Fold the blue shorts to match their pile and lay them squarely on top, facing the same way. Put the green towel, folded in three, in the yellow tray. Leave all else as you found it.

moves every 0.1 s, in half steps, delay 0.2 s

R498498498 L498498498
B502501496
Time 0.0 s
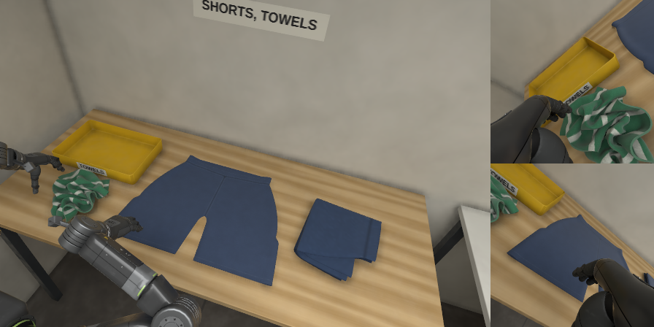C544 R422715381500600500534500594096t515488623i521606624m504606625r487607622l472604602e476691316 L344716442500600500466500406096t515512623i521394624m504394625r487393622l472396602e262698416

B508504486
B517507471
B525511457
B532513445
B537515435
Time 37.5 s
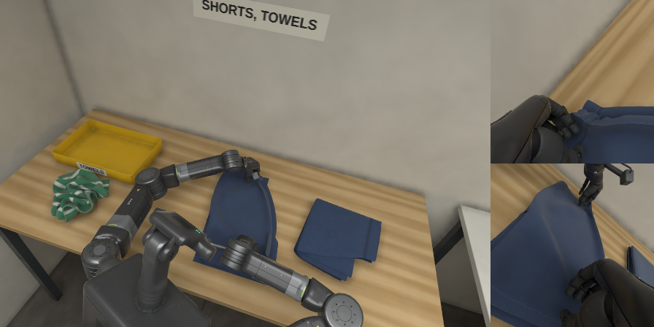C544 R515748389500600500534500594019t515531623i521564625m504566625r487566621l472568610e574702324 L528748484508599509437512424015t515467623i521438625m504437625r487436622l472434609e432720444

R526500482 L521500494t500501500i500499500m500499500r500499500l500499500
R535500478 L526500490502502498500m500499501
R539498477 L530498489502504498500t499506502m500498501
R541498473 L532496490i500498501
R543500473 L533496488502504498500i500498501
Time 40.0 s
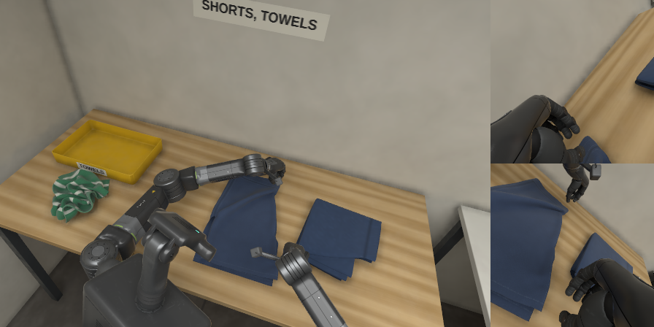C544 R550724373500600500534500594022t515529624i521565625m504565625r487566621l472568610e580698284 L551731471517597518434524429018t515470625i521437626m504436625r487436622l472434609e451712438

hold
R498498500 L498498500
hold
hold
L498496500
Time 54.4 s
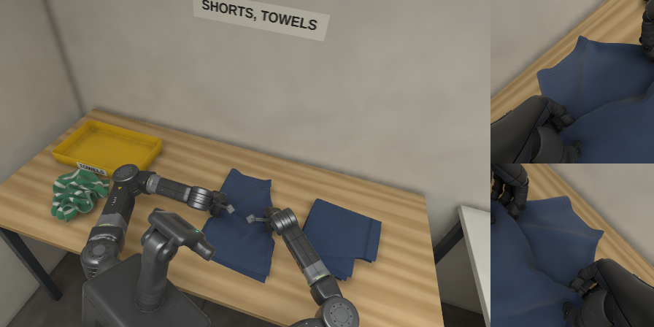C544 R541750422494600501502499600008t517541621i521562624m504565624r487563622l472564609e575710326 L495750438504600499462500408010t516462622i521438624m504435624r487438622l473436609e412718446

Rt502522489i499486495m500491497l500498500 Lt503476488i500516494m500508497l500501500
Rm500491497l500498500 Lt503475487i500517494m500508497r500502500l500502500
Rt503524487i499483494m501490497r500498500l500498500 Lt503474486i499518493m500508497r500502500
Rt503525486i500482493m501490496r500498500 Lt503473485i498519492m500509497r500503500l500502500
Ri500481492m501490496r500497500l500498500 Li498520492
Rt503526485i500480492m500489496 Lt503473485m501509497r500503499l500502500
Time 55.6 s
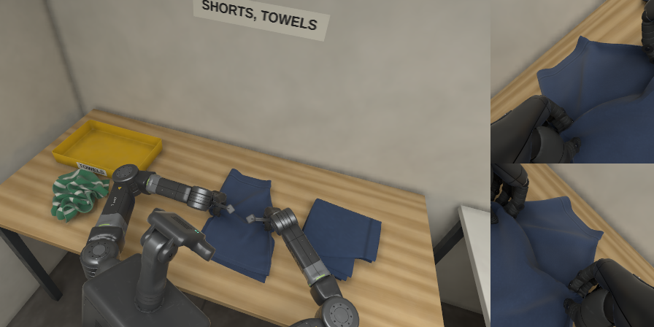C544 R541750422494600501502499600000t518546621i522561625m504560625r487556622l473558609e574709326 L495750437504600499462500408002t516457621i518439625m504441624r487443622l472443609e412718446

Li497522491m501510496
Rl500499500 Ll500501500
Ri498478491 Lt503470483i499523490r500503499
Lm501510496
hold
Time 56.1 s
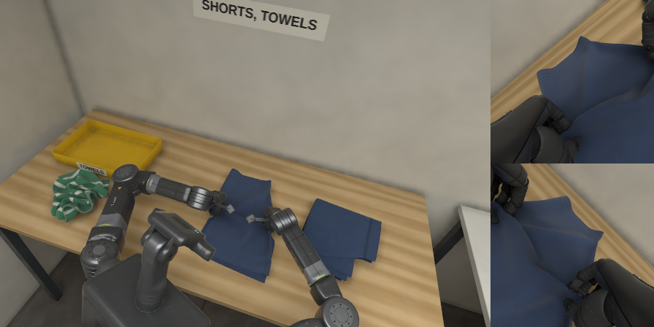C544 R541750422494600501502499600000t518546621i522561625m505559625r488555622l472556609e574710326 L495750438504600499462500408001t517456621i516439625m504442625r487445622l472444609e412718446

hold
R501496496 L498494498l500501500
R501486496 L498486498
R500474498 L500474498
R498464498 L500464498
R498460498 L498460498
R498460498t502528484 L498462498e504476501
R498462498 L500462498e502466500
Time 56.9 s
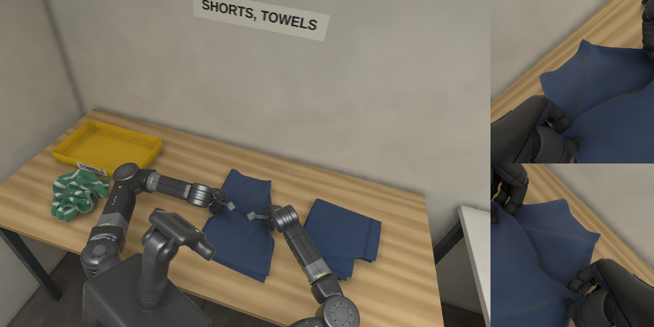C544 R541745422494600500502500600000t518546621i523561625m505559625r488555622l472556609e574707326 L495745437504600498462500408001t517456621i516439625m504442625r487445622l472445609e413715446

R498464498 L500464498e502462498
R500470498r500499500 L498468498e500470498
R500476498i497477490m500488495l500499500 L498474498
R498486498 L498486500
hold
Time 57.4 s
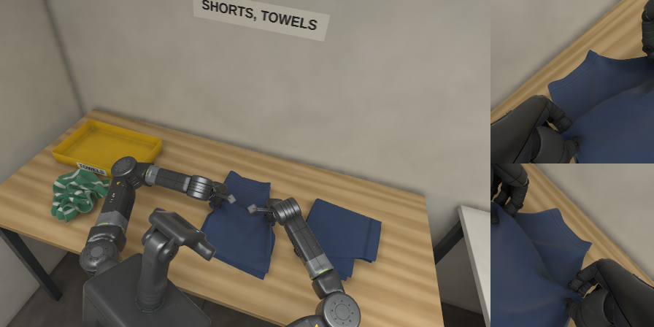C544 R541737422494600500502500600000t518547621i523561626m505559625r488555622l472556609e574703326 L495737437504600498462500408001t517456621i516439625m504442625r487445622l472445609e413708446

R500498498
hold
hold
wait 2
R500488498 L500486498
R498476498 L500476498e500476498
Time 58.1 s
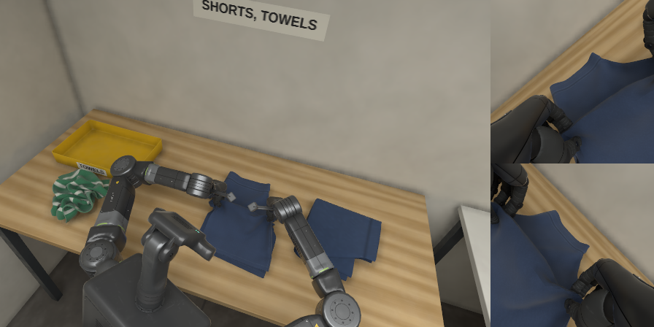C544 R541735422494600500502500600000t516547621i516561625m504559625r488554622l472555609e573703326 L495735438504600498462500408001t517456621i516439625m504442625r487445622l472445609e413707446

R498464498e495480503 L500464498e497462495
R498460498e493476503 L498458498e499464496
R500454498 L498452498e501464494
R500454498 L498452498e499458492
R500450498 L500450498m500510495e499460492
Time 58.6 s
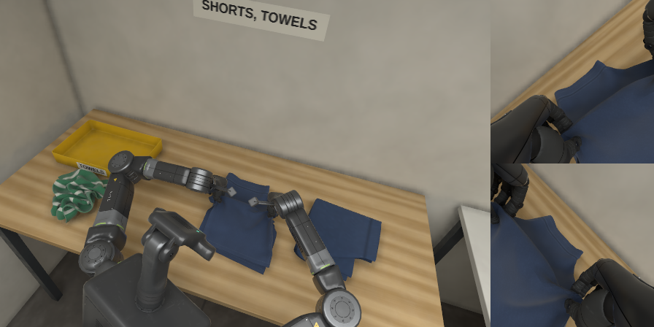C544 R541728422494600500502500600000t516547621i516561625m504559625r488554622l472555609e573699327 L495728437504600498462500408001t517456621i516439625m504442625r487445622l472445609e413701445

R498448498 L501450496e499464492
R498452498 L498452498e498460489
R498456498 L498454498i504524491e499468492
R500466498 L500464498e503480492
R500472498 L500472498
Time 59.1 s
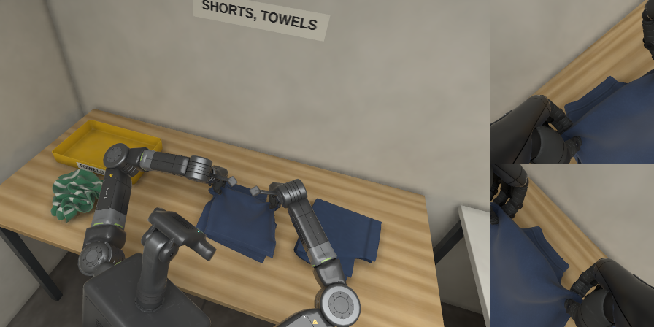C544 R541716422494600500502500600000t516547621i516561625m504559625r488554622l472555609e571693328 L495716438504600498462500408000t517456621i516439625m503442625r487446622l472445609e412691443

R498484498 L500484498t503471483m501510495r500502500
R498490498 L498490498
Ll500501500
hold
hold
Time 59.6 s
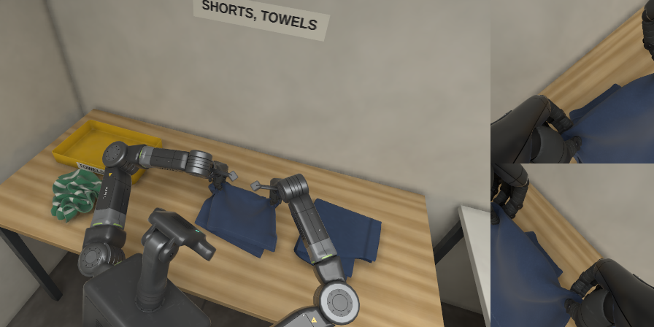C544 R541712422494600500502500600000t516547621i516561625m504559625r488554622l472555609e569690329 L495712438504600498462500408000t518456621i516439626m503442624r487447622l472445609e413687442

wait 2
R500504498 L500502498
R500512498 L500508498
R500518498 L498514498
R500520498 L498516498
R498522498 L498518498
R498522498 L500516498
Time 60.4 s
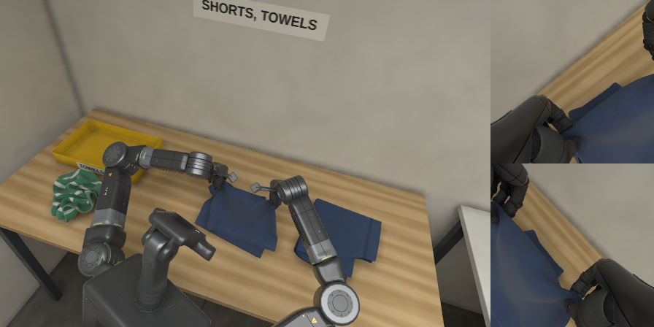C544 R541715422494600500502500600000t516547621i516561625m504559625r488554622l472555609e570692328 L495714438504600498462500408000t518456621i516439626m503442624r487447622l472446609e412689442

R501520496 L500514498
R501514496m500489495 L500510498
Rt503519490i504480493m500491496r500501500l500501500 L498506498
R498500498t501501499i504490497m500498498r500504500l500505500
Rt499487503i503499500m500503500r500507500l500508500
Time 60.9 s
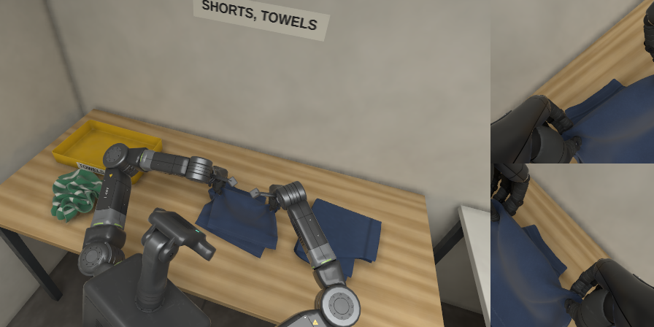C544 R541720422494600500502500600000t516547621i517561625m504559625r488554622l472555609e571695328 L495718438504600498462500408000t518456621i516439626m503442624r487447622l472446609e412691443

Rt497486503i500501500r500506500
R500498498t498487502m500503500l500504500
Rt499493501i500503500m500502500r500502500l500503500
Rt500496500i500504500m500504500r500504500l500504500
hold
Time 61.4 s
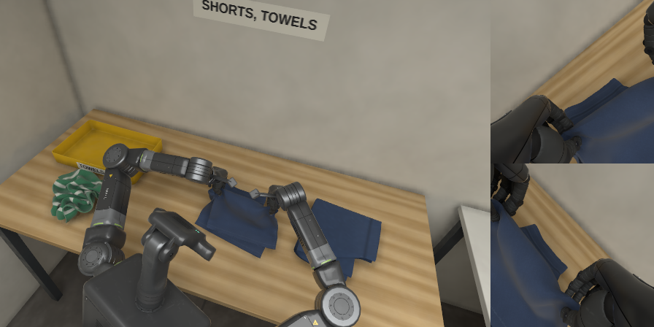C544 R541720422494600500502500600016t515531624i521561625m504562625r488562622l472564609e571695328 L495719438504600498462500408000t518456621i516439626m503442624r487447622l472446609e412691443

Rm500502500l500502500
Rt500498500i500503500m500502500r500503500l500503500
Rt500497500i500504500m500503500r500504500l500504500
Lm501510496
hold
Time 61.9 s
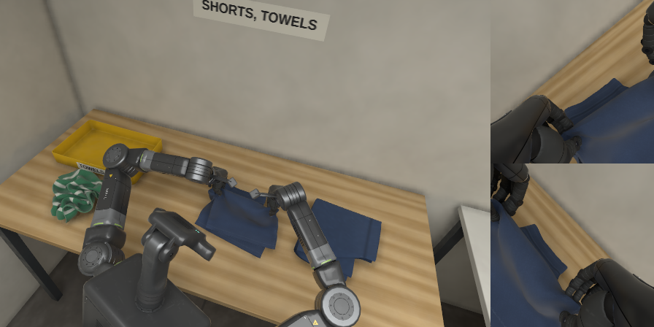C544 R541720422494600500502500600023t515528624i521566625m504566625r488566622l472568609e571695328 L495719438504600498462500408000t518456621i516439626m503442624r487447622l472446609e412691443

Rt500497500i500502500m500503500r500502499l500502500 Li504524490
Rt500496500i500503500m500504500r500504499l500504500 Lt503470483m501510495
Rr500503500
hold
Rt500497500i500502500m500502500r500502500l500502500 Li504525490
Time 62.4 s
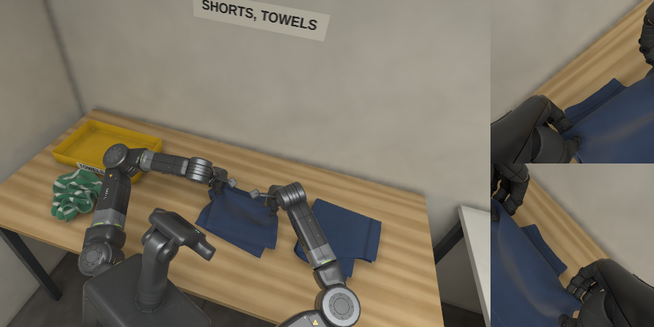C544 R541720422494600500502500600034t515523624i521571626m504572625r488572621l472574609e571695328 L495719438504600498462500408000t518456622i515439626m503443625r487447622l472446609e412691443

Rt500496500i500504500m500503500r500504500l500503500 Lm501511495
Rm500503500r500503500 Lr500501499
Lt500469482r500502499l500501500
Rt501497500i500502500m500502500r500502500l500503500 Li497526489
Rt501496500i500503500m500504500r500504500l500504500
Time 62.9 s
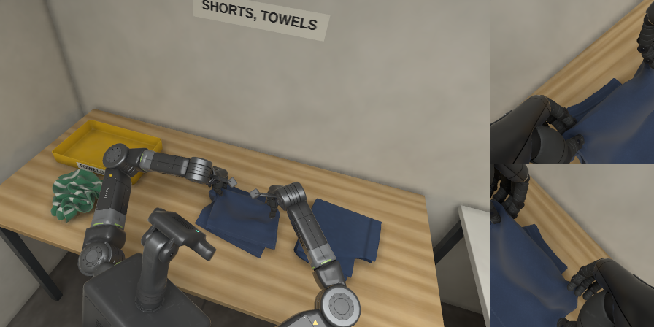C544 R541720422494600500502500600041t514519624i521575626m504575625r488576622l472577609e571695328 L495719438504600498462500408000t522456622i523439626m504444625r487448622l472446609e412691443

Ri500503500
hold
Rt500498500i500502500m500502500r500502500l500502500
Rt500496500i500504500m500503500r500504500l500504500 Lm501511495
hold
Rr500502500
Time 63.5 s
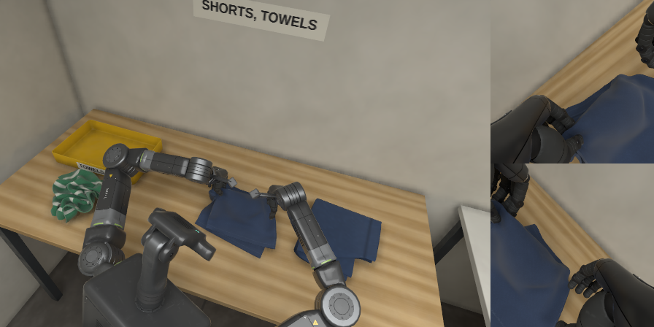C544 R541720422494600500502500600051t515514624i521579626m504580625r487580622l472582610e571695328 L495719438504600498462500408000t521455622i520439627m503444625r487448621l472447609e412691443

Rt500498500i500502500m500502500r500502500l501501500 Li500527488
Rt500496500i500504500m500504500r500504500l501503500
Rr500503500
Ri500502500
Rt500498500i500501500m500502500r500501500l500501500
Rt500496500i500503500m500504500r500504500l500503499
Rl500503499
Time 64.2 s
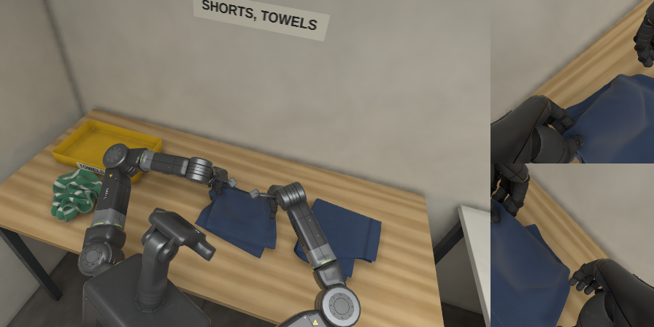C544 R541720422494600500502500600063t515508624i521586626m504586625r487586622l473589609e571695328 L495719438504600498462500408000t521455622i519439626m503444625r487449621l472447609e412691443

hold
Ri500501500
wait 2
R494504491t500501500i500499500m500499500r500499500l499500500
R486510485502502500500t500504500i500498500m500497500r500497500l500498501
R483518481t500505501i500499500m500499500
R480522476502504498500t500513500i500495500m500497500r500495500l500496500
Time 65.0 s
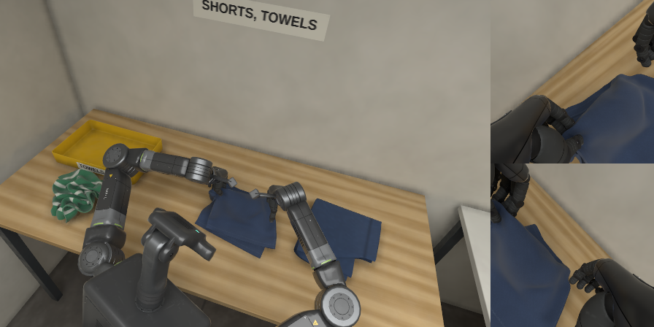C544 R540720422494600500502500600070t515504624i521589626m504589625r487590622l473590609e571695327 L495719438504600498462500408000t521455622i519439626m503444625r487449621l472447609e412691443

R478528474502506498500t500503500i500496500m500496500l500497500
R476532473502506498500t500502500i500496500m500495500r500495500l500497500e509508483
R476536475502506500500i500496500m500495500r500496500l500497500e509508483
R478538478504506501500t500506500i500497500m500499500r500496500l500496500
R477542480504506499500t500501500m500498500r500498500l500500499
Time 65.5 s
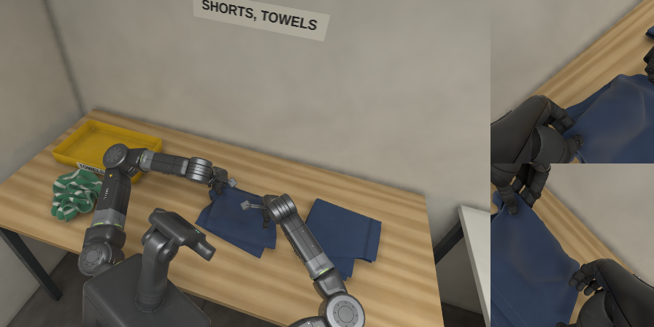C544 R535728416495600502506498600056t515513624i521584626m504584625r487583622l473585609e574697323 L495719438504600498462500408000t521455622i519439626m503444625r487449621l472447609e412691443

R481544482502508498500i500499500r500497500l500497500
R482546485502508498500t500509499i500494500m500496500
R482548485502508498500t500502500i500498500m500498500l500498500
R486546487502508498500t500502500i500498500r500498500l500498500
R488542490502508498500t500507499i500495499m500496499r500497500l500498500
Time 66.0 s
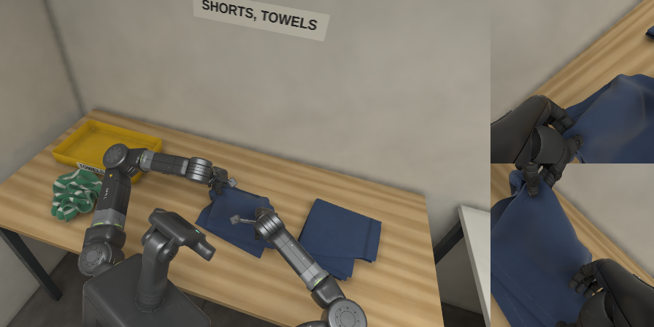C544 R530739412496600506512495599048t515516624i521579626m504580625r487578622l473580609e575701321 L495719438504600498462500408000t521455622i519439626m503444625r487449621l472447609e412691443

R489536494500508498500t500501500i500497500m500498500r500498500
R493530495500506498500t500502500i500498500e499508506
R496516497t500496500i500501500m500499500
R498504498t500497500
Rm500498500
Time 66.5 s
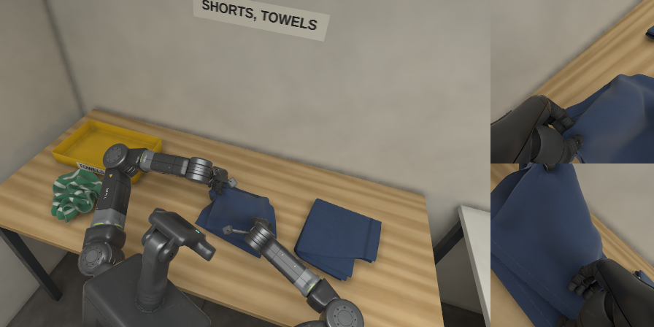C544 R527750410498600507519493598039t515522624i521574625m504577625r488576622l473578609e576706322 L495719438504600498462500408000t521455622i519439626m503444625r487449621l472447609e412691443

Rt500497501
Rt500496501
R499500496m501498500
R499502492 L501498496
R499502486t501496500 L501500496
R497502481 L499504496
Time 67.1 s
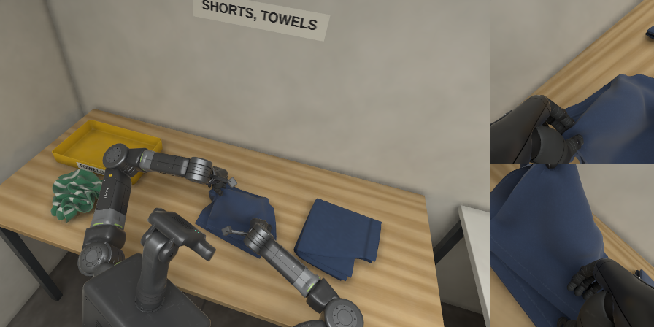C544 R527750410498600507519493598039t515520624i521575625m504574625r488576622l473578609e576706322 L495719438504600498462500408000t521455622i519439626m503444625r487449621l472447609e412691443

R495502481t500495500 L499506496
R496502479m499500500 L499506496
R496502477t500496501 L499508496
R495502473 L499510494
R495502473m500501500 L499514494
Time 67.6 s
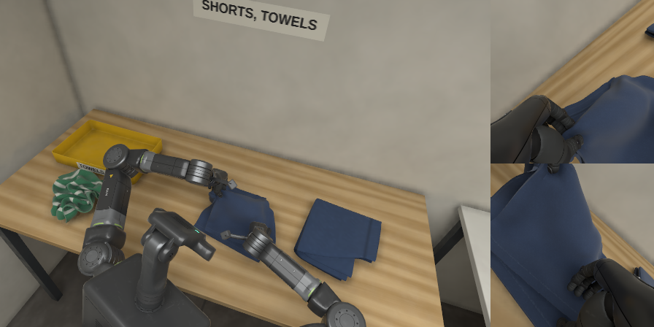C544 R526750406498600508519493598041t515519624i521575625m504574625r488576622l473578609e576706320 L495721437504600498462500408000t521455622i519439626m503444625r487449621l472447609e412692443

R495502471 L499514494
R495502471 L499516494
R494502468 L499518494
R494502468 L497520491
R494502468t499495500 L497522491
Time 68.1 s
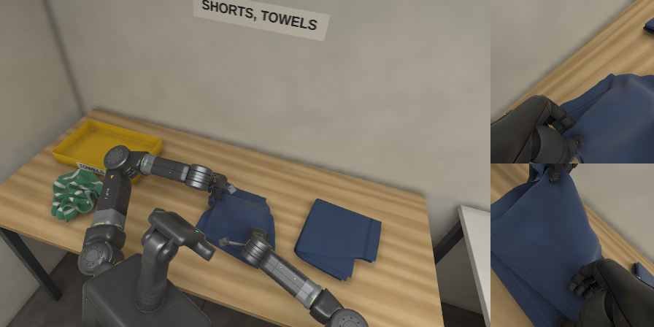C544 R525750400498600508519493598041t515519624i521575625m504575625r488576622l473578609e578706316 L495725436504600498462500408000t521455622i519439626m503444625r487449621l472447609e412694444

R495502469 L499524494
R493502470 L499526494
R495502471 L499524494e498506502
R495502471t500495501 L499526494
R495502473e503494484 L499524496
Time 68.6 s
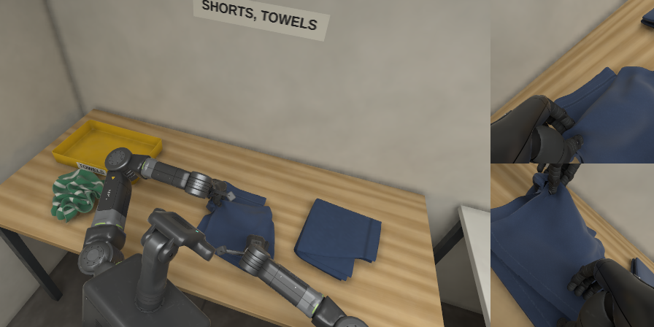C544 R523750393498600508519493598041t515519624i521575625m504575625r488576622l473578609e579706312 L494732435504600498462500408000t521455622i519439626m503444625r487449621l472447609e412697444

R494502475m500500501 L499526496
R494502475 L499524496
R494502477 L499522496
R496502479m500500499 L501518496
R497502481 L500516498
